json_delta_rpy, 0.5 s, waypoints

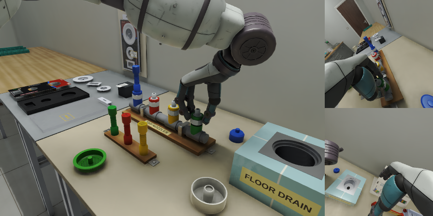R 694 0 356, 0 0 -100, 100 0 0, 119, tips 21 -14 152, 30 130 154, 6 130 155. L 730 373 100, 0 2 -100, 20 -98 -2, 30, tips 21 -30 154, 34 -80 156, 9 -80 156. Base. Camera 311 22 379, 57 69 -43, 77 -64 0

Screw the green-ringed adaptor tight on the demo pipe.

{"right": {"position": {"x": 0.2, "y": 0.0, "z": -0.2}}, "left": {"position": {"x": -0.2, "y": -0.4, "z": -1.2}, "rotation": {"roll": -1.0, "pitch": 0.2, "yaw": -59.8}, "grip": 0.11, "thumb": {"thumb_x": 2.0, "thumb_y": -29.0, "thumb_z": -8.4}, "index": {"index_x": -2.3, "index_y": 13.3, "index_z": -5.2}, "middle": {"middle_x": -0.8, "middle_y": 11.3, "middle_z": -5.4}}, "base": {"forward": 0.1, "left": -0.1, "turn_left": 0.0}}
